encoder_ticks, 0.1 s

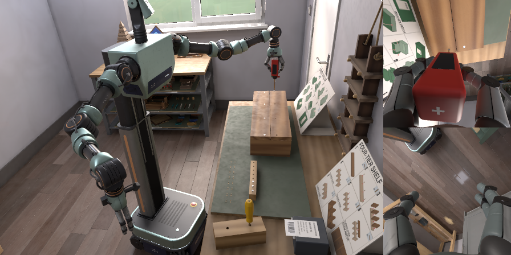R joints 10 73 63 71 -107 4, 331 -678 1025, -24 14 -96, 84 -47 -28, 112, tips 0 -65 146, 12 65 147, -12 64 147. L joints 60 43 41 24 -104 -32, 557 624 1087, 6 -2 -100, -100 -1 -6, 35, tips 0 24 143, 12 -28 146, -12 -27 146. Torso joints 797. Base. Camera 953 -1195 1784, -43 75 -51, 89 44 -10
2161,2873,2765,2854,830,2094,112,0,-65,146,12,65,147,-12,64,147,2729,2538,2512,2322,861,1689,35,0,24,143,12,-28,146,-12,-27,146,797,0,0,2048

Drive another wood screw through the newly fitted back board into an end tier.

2165,2871,2770,2851,824,2099,112,0,-66,146,12,65,147,-12,65,147,2733,2531,2476,2312,883,1673,20,0,-9,127,12,2,135,-12,0,137,796,0,0,2048
